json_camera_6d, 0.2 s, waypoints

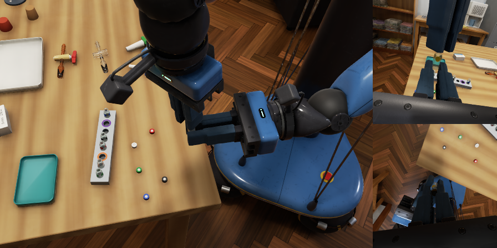R 4 -13 515, 10 55 83, -74 -52 43, 10. L 12 13 555, -99 15 -5, -15 -82 56, 11. Camera 622, 5 -57 -82
{"right": {"position": [0.004, -0.013, 0.515], "rotation": [-0.671, 0.651, -0.355, -0.735, -0.521, 0.433], "gripper": 0.010}, "left": {"position": [0.012, 0.013, 0.555], "rotation": [-0.040, -0.557, -0.830, -0.152, -0.817, 0.556], "gripper": 0.011}}

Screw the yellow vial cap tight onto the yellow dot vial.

{"right": {"position": [0.004, -0.013, 0.516], "rotation": [-0.745, 0.594, -0.304, -0.660, -0.589, 0.467], "gripper": 0.007}, "left": {"position": [0.012, 0.013, 0.555], "rotation": [-0.039, -0.557, -0.830, -0.152, -0.817, 0.556], "gripper": 0.000}}
